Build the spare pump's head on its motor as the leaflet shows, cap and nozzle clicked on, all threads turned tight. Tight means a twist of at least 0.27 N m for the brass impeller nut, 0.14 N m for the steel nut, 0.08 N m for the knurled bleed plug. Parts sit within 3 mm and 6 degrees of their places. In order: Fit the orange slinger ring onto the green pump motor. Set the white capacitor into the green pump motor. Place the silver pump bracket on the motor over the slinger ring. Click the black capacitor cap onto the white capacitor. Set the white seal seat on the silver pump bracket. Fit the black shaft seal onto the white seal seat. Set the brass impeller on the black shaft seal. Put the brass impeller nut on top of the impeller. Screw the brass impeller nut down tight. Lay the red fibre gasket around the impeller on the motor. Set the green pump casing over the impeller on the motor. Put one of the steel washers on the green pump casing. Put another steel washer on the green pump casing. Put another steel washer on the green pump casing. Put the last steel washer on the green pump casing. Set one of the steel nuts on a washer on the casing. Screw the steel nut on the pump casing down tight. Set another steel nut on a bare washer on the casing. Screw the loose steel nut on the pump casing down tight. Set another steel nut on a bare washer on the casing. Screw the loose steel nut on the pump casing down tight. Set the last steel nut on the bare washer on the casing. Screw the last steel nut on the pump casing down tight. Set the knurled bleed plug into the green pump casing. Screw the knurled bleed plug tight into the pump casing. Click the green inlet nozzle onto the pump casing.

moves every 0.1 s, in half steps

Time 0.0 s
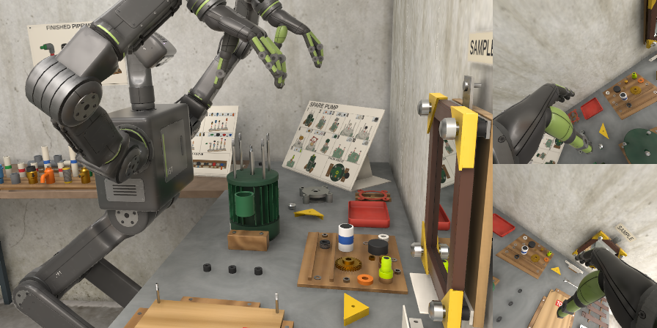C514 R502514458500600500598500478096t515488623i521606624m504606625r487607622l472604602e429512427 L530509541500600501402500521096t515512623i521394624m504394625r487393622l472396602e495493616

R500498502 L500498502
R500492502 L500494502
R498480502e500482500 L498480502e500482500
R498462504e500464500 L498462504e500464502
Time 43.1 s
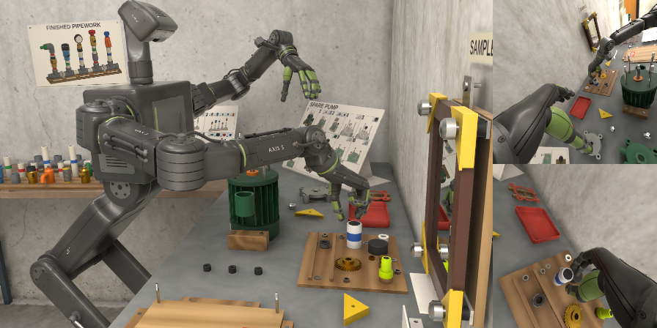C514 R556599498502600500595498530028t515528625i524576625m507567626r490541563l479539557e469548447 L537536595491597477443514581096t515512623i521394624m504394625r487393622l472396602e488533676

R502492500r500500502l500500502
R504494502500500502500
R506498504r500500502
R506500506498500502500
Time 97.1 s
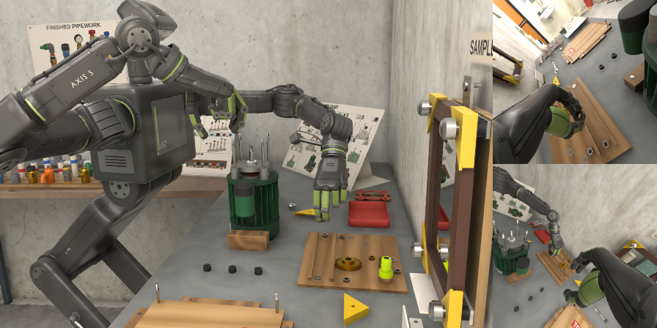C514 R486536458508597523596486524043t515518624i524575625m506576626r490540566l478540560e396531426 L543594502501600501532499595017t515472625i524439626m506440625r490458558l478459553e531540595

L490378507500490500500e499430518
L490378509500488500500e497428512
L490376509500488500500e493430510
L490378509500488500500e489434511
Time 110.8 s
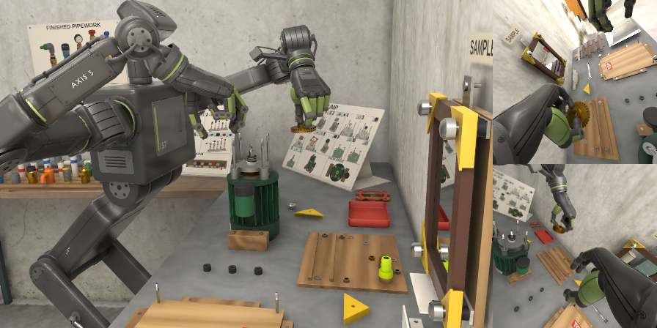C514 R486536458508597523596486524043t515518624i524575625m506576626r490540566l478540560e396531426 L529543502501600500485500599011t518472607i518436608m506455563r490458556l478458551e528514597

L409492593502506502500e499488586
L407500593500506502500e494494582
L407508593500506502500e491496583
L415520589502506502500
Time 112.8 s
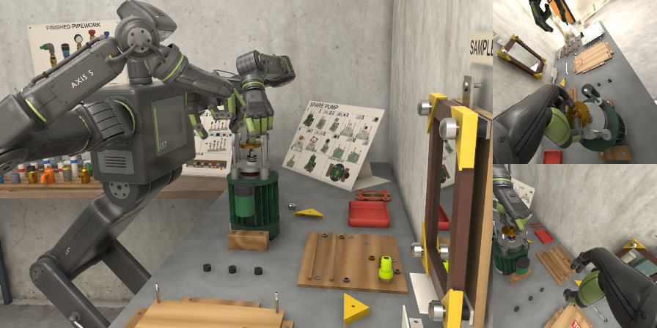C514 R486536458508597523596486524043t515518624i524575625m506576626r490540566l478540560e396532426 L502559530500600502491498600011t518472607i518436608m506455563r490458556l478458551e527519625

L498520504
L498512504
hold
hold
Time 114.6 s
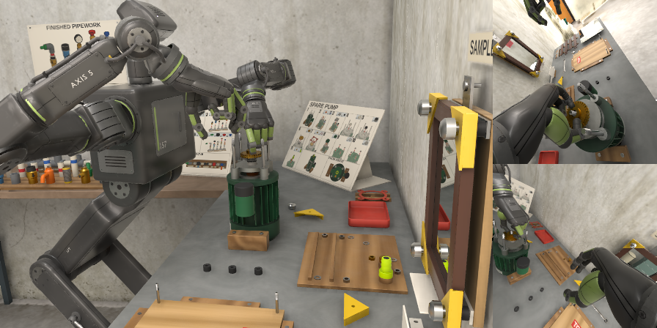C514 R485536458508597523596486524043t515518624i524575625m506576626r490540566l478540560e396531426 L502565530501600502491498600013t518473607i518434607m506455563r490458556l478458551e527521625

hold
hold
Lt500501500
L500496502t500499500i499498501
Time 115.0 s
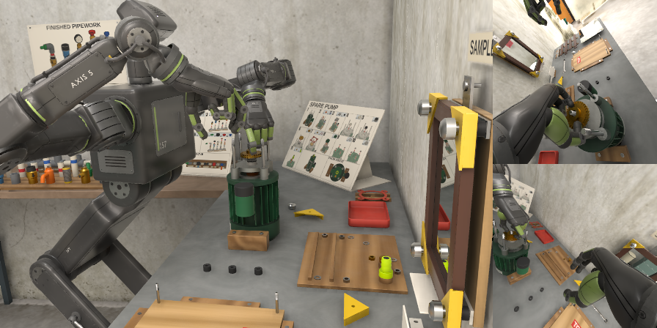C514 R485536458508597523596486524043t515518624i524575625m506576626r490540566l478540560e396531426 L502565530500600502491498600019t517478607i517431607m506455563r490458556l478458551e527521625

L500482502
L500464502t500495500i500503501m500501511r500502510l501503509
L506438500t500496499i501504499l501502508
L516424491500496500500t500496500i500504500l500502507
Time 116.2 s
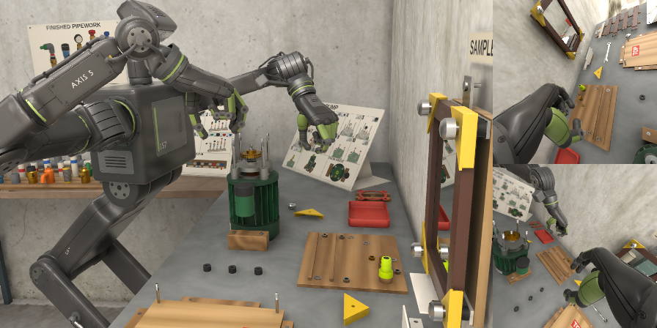C514 R486536458508597523596486524043t515518624i524575625m506576626r490540566l478540560e396532426 L539562504499600501446498584011t517472607i517434607m506457574r490460566l479461559e529517603

L566596456500460498500
L564600456498460498500e500542436
L562600457498462498500
L564600456498464496500
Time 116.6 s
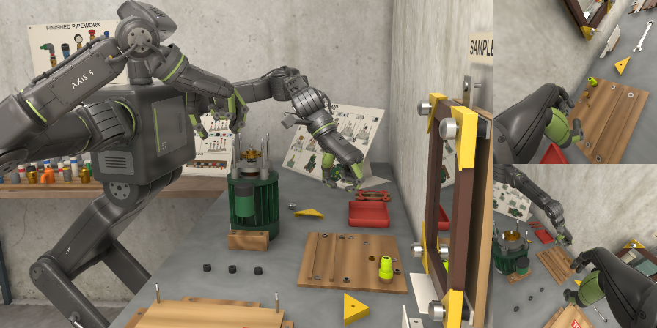C514 R486536458508597523596486524043t515518624i524575625m506576626r490540566l478540560e396532426 L552581495499600501426498568012t517472607i517434607m506457574r490460566l479461559e529526588

L562600459498466496500
L560600461500468498500
L550586465500476498500
L537572474498484496500
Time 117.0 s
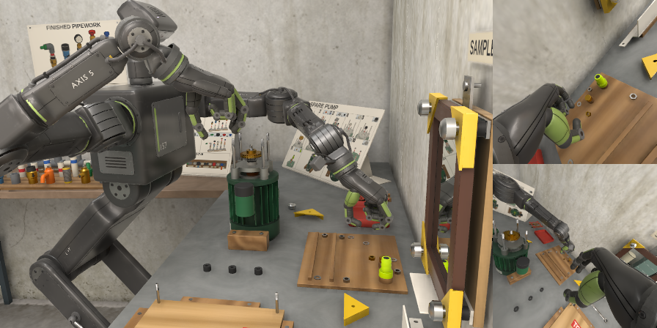C514 R486536458508597523596486524043t515518624i524575625m506576626r490540566l478540560e396532426 L566603485499600502413499549012t517472607i517434607m506457574r490460566l479461559e524540572

L521556487498490496500e478558465
L508540496e485550483
L502522502e492530494
hold
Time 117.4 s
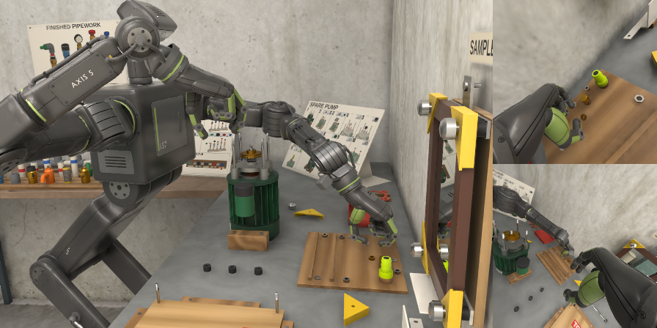C514 R486536458508597523596486524043t515518624i524575625m506576626r490540566l478540560e396531426 L568611484500600501411500546012t517472607i517434608m506457574r490460566l479461559e521549568

L500498502
hold
hold
hold
L498510504
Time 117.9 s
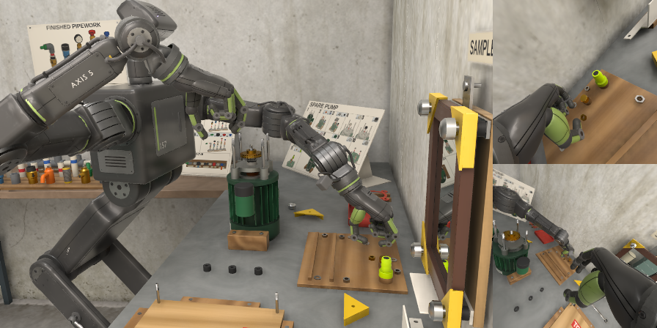C514 R486536458508597523596486524043t515518624i524575625m506576626r490540566l478540560e396531426 L568611484501600501411500546012t517472607i517434607m506457574r490460566l479461559e521550568

L498524504e494528496
L498532502
L498532502
L498526502500502500500
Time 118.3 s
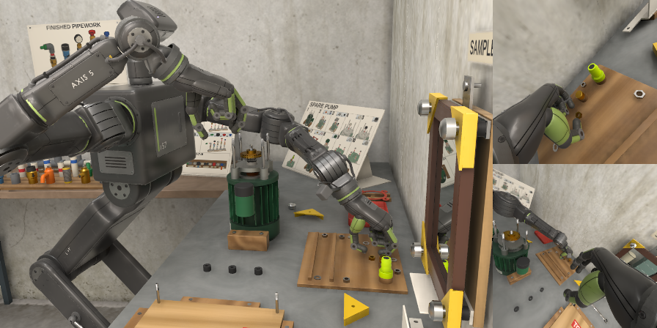C514 R486536458508597523596486524043t515518624i524575625m506576626r490540566l478540560e396532426 L568617484501600501411500546012t517472607i517434607m506457574r490460566l479461559e520555567

L498522502
hold
L498502502
Lt501495500i501504501
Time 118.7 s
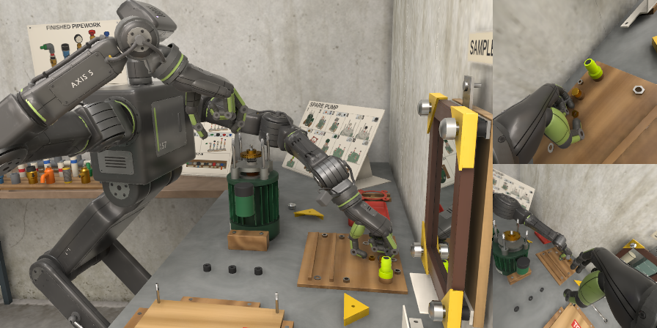C514 R485536458509597523596486524043t515518624i524575625m506576626r490540566l478540560e396532426 L568620484500600501412500547011t517472606i517434607m506457574r490460566l479461559e519556566

hold
Li500504501
Lt500498500i500505500
hold
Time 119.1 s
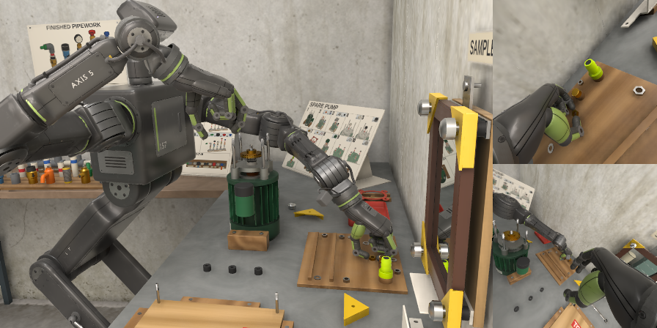C514 R486536458508597523596486524043t515518624i524575625m506576626r490540566l478540560e396532426 L568620484501600501412500547005t518467606i518438607m506457574r490460566l479461559e519556566

Lt500499500i501504500
Lt500498500i501504501
Lt500501500i500500501
Lt500500499i500501499m500500499r500500499
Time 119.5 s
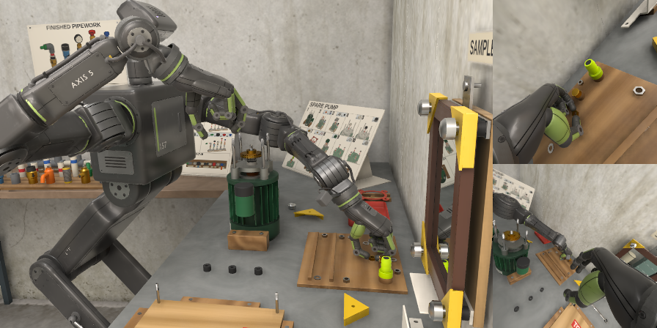C514 R486536458508597523596486524043t515518624i524575625m506576626r490540566l478540560e396532426 L568620484501600501412500547002t518467607i519441608m506457574r490460566l479461559e519556566

Lt500497498i500503498m500500497r500500497l500499498
Lt501495497i501505497l501500497
Li501504499m500500497r500500497
Lt501495498i501505498m500500497r500500497l501500497
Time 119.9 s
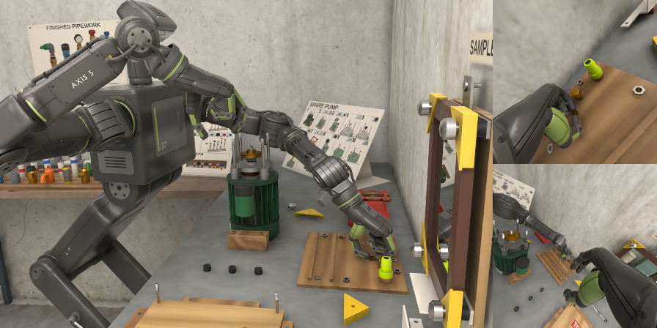C514 R486536458508597523596486524043t515518624i524575625m506576626r490540566l478540560e396532426 L568620484501600501412500547002t518466605i519441606m506457571r490460563l479461557e519556566

Lm500500497r500500497
Lm500500497r500500497l500500498
Lm500500497r500499497l500500498
L498494502
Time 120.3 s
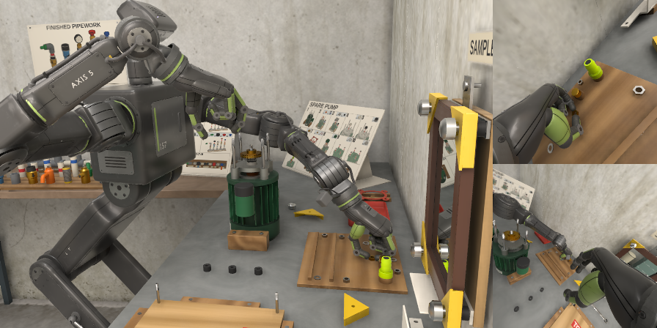C514 R486536458508597523596486524043t515518624i524575625m506576626r490540566l478540560e396532426 L568620484501600501412500547001t518466605i519441607m506457568r490460560l479461554e519556566

L498484502t500495498m500500497r500499497l500499498
L498474502
L498464504
L496442504500502500500i501506498m500499498r500499498l500499499
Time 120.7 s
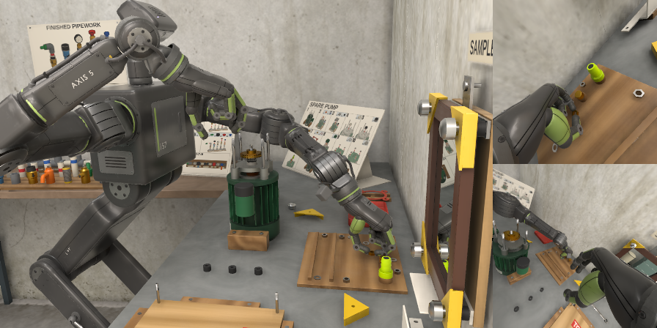C514 R486536458508597523596486524043t515518624i524575625m506576626r490540566l478540560e396532426 L567617484500600501412500547001t518466606i519442607m506457565r490459558l479460552e520554567

L494416506500506500500
L492392508502512498500e519444523
L489382511504518498500m500499499r500498499l500499499e517436523
L487374511506522498500e513432519
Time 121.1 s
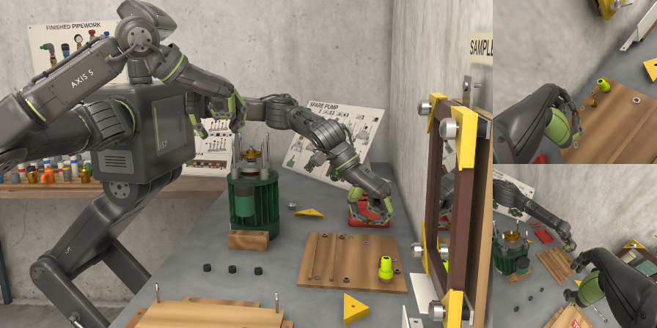C514 R486536458508597523596486524043t515518624i524575625m506576626r490540566l478540560e396531426 L566594485502600502416500554002t518466606i519442608m506455563r490458556l478459551e524543573

L487376511506522498500e507436516
L485374511506524496500e503436516
L479376515506528496500e501438520
L467380524506532496500
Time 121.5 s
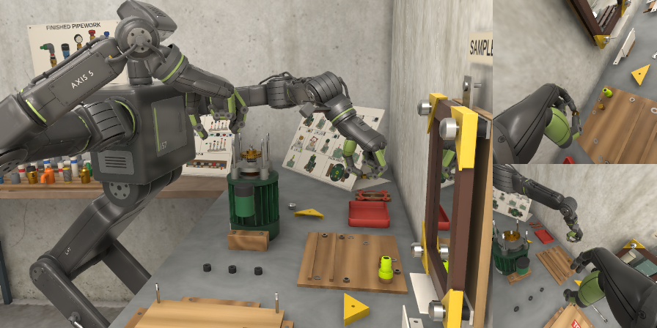C514 R486536458508597523596486524043t515518624i524575625m506576626r490540566l478540560e396532426 L563568487506600506427500569002t518466606i519442608m506455563r490457556l478458551e526529577

L454388533506534496500
L436406546506536494500
L421424556506536494500
L407446565504536494500e510474570
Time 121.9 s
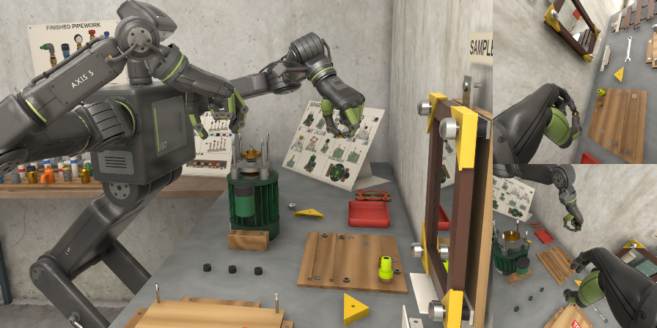C514 R486536458508597523596486524043t515518624i524575625m506576626r490540566l478540560e396532426 L550548496512599508448500585002t518466606i519442608m506455563r490457556l478458551e528520588

L400466570504534494500e508482574
L396484572504530496500e506492570
L394496574504528496500e503498564
L394502574504526496500e499496556
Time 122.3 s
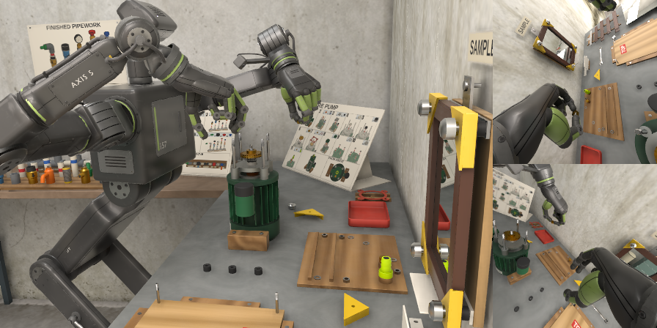C514 R486536458508597523596486524043t515518624i524575625m506576626r490540566l478540560e396531426 L529543511520598506469500595002t518466606i519442608m506455563r490457556l478458551e529518604

L394504572502524496500
L398518570502522498500
L409536565502520498500
L431552550502516500500
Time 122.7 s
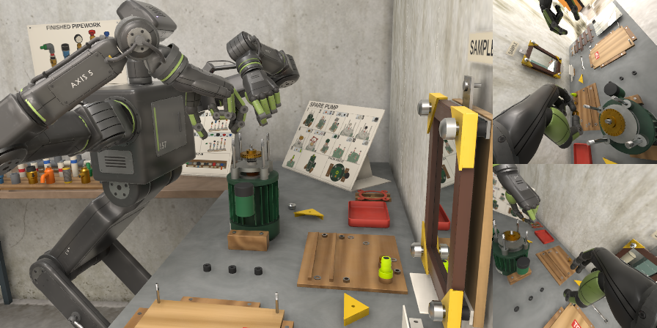C514 R485536458508597523596486524043t515518624i524575625m506576626r490540566l478540560e396532426 L510546524524597504484500599002t518466606i519442608m506455563r490457556l478458551e529519614

L456556530500512500500
L475548515
L488534507500502502500
L496516504
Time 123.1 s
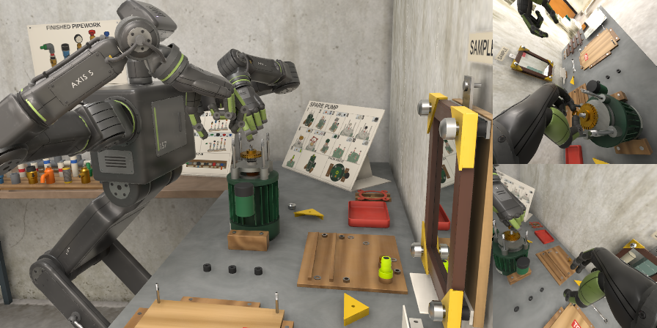C514 R486536458508597523596486524043t515518624i524575625m506576626r490540566l478540560e396532426 L502557530526597502492500600002t518466606i519442608m506455563r490457556l478458551e530524617

hold
L500498502500500500500
hold
hold
hold
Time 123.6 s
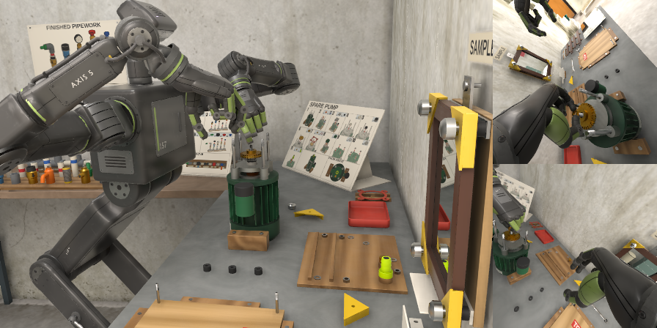C514 R486536458508597523596486524043t515518624i524575625m506576626r490540566l478540560e396532426 L502558530525597502492500600002t518466606i519442608m506455563r490457556l478458551e530524617

L500502502502500500500
L500506500
L500506500
L500504502
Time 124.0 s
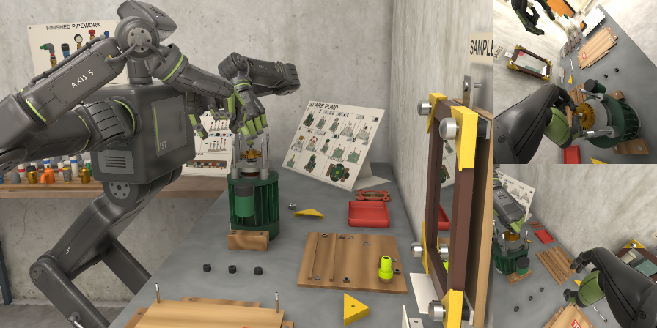C514 R486536458508597523596486524043t515518624i524575625m506576626r490540566l478540560e396532426 L502559530525597503492499600002t518466606i519442608m506455563r490457556l478458551e530525616

L502502504
hold
L502500502
L502500502500500502500
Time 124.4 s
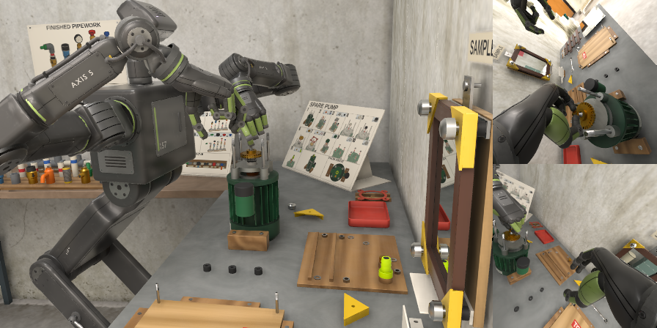C514 R485536458508597523596486524043t515518624i524575625m506576626r490540566l478540560e396532426 L503560530525597503492499600002t518466606i519442608m506455563r490457556l478458551e530525616

L502500502499500510500
L502500504499498520500
L502502504497500526500
L502502502497500524500e499518520
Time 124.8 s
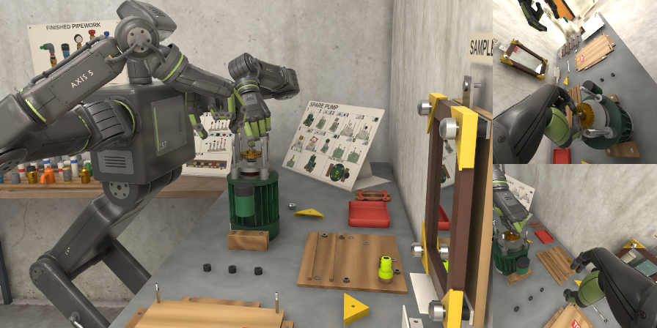C514 R486536458508597523596486524043t515518624i524575625m506576626r490540566l478540560e396532426 L503560530510599502492498600002t518466606i519442608m506455563r490457556l478458551e530529619

L500502502499500516500
hold
L498498502t501495498i500506496
hold
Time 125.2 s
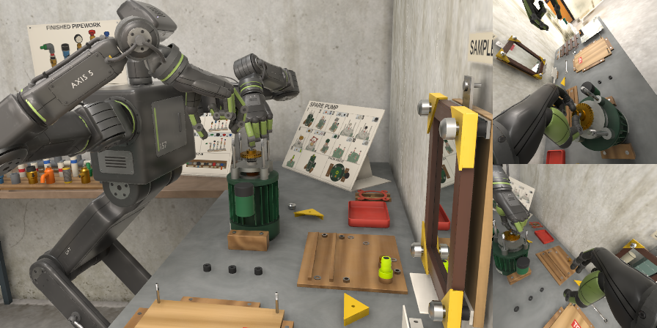C514 R485536458508597523596486524043t515518624i524575625m506576626r490540566l478540560e396532426 L502561530506600503492498600002t518466606i518442607m506455563r490457556l478458551e530530621

hold
L500502504498500504500
L500504502499500510500
L500504502
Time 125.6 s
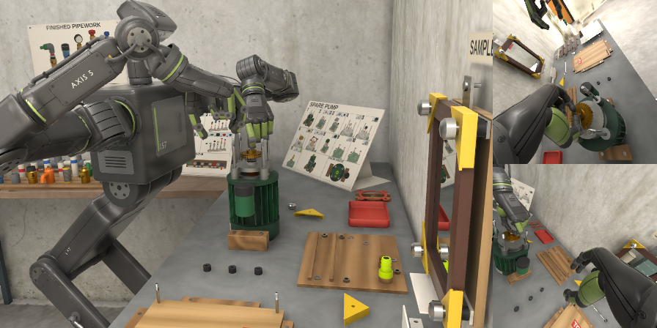C514 R486536458508597523596486524043t515518624i524575625m506576626r490540566l478540560e396532426 L502561530501600502492498600002t519466606i518442607m506455563r490457556l478458551e530531622

L500502502
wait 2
Lt500497499i500503499
Lt500499500i500501500
Lt500502500i500498500
Lt500504502i499496500
Lt500504501
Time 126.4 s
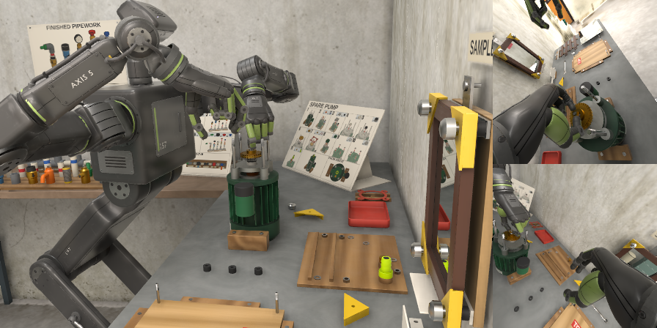C514 R485536458508597523596486524043t515518624i524575625m506576626r490540566l478540560e396532426 L502562530501600502492498600007t519469607i518440607m506455563r490457556l478458551e530532622

Lt500502500i500498500
Li500498500m500501504r500502504l500501503
Lt499499499m500502507
L498492504m500501508r500502507l501502506
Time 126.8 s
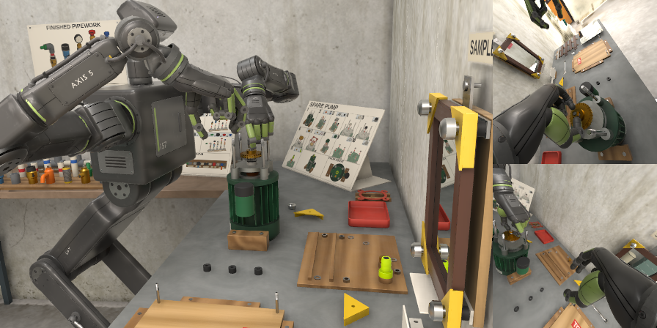C514 R486536458508597523596486524043t515518624i524575625m506576626r490540566l478540560e396532426 L502562530501600502492498600008t518470607i518437607m506457568r490459559l478459553e530532622

L498480502m500500507r500500504l501501503
L500462502m500500505r500500504
L500444502l500500502
L500440502r500500502
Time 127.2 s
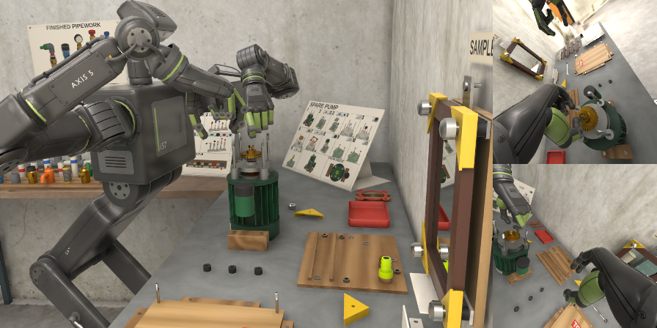C514 R486536458508597523596486524043t515518624i524575625m506576626r490540566l478540560e396532426 L502553530501600502492498600007t518469606i518437607m506457574r490459564l478460557e529528621

L500452502r500500502
L500470504l500500502
Lr500501501
Lr500501501
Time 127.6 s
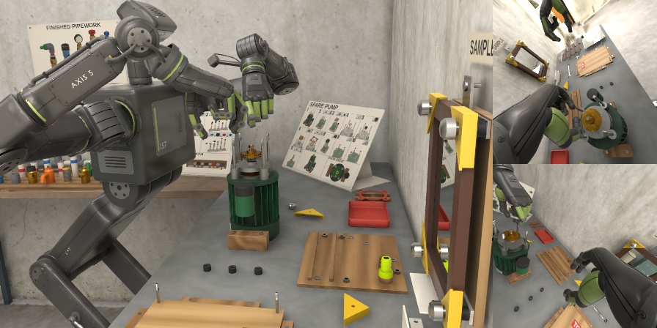C514 R486536458508597523596486524043t515518624i524575625m506576626r490540566l478540560e396532426 L502548530501600502492498600007t518469606i518437607m506457574r490460566l478460559e529524620

Ll501501501
hold
Lt500501501i499498503
L498498502t500507509i497490511
Lt501522517i497475517
Lt498535516i497466514
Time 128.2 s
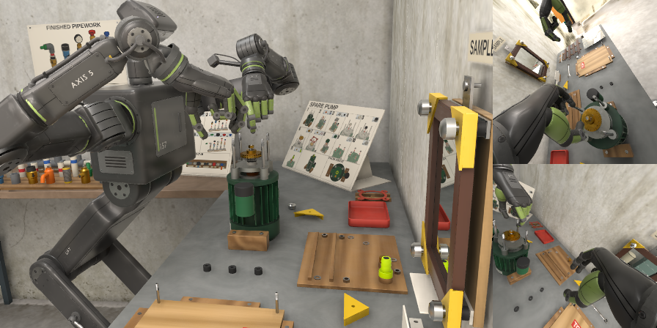C514 R486536458508597523596486524043t515518624i524575625m506576626r490540566l478540560e396532426 L502548530501600502492498600029t518483620i515419623m506457574r490460566l479461560e529524620

Lt499531509i500472506
Lt498522501i501484500
Lt498511498i501493498
hold
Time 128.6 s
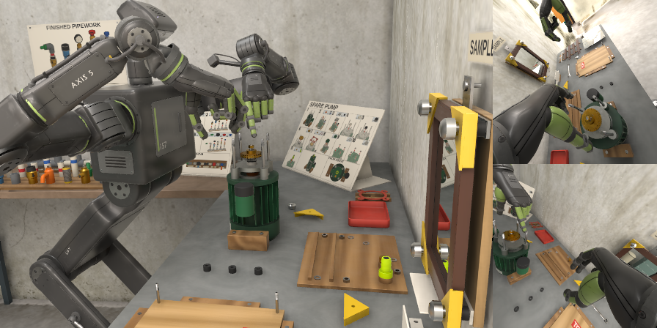C514 R486536458508597523596486524043t515518624i524575625m506576626r490540566l478540560e396532426 L502548530501600502492498600069t516511623i515398625m506457574r490460566l479461560e529524620

hold
hold
L498498502498492500500t500488502i500512501
L498498502498484500500
